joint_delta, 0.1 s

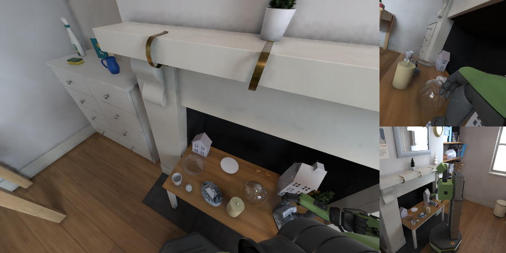R joints -52 64 62 58 55, 188 -508 129, 21 32 -93, 89 34 32, 46, tips 15 16 124, 24 77 125, 7 77 126, -10 40 66. Torso joints 544. Base. Head -14 45. Camera 130 -20 832, 69 -17 -70, -25 -97 0

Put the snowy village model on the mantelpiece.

R492493485499554501t500500500i500500500m500500500r500500500 B500500500 E500500
